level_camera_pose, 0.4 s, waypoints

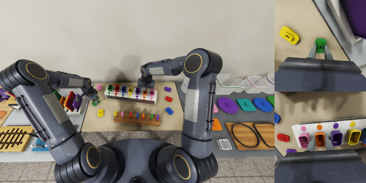R 59 656 469, -1 100 0, -99 -1 15, 31. L -327 725 426, 0 100 0, -75 0 66, 26. Base. Camera 748, 0 81 58, 100 0 0
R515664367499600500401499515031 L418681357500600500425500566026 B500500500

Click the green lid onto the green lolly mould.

R515664367499600500401499515044 L418681357500600500425500566000
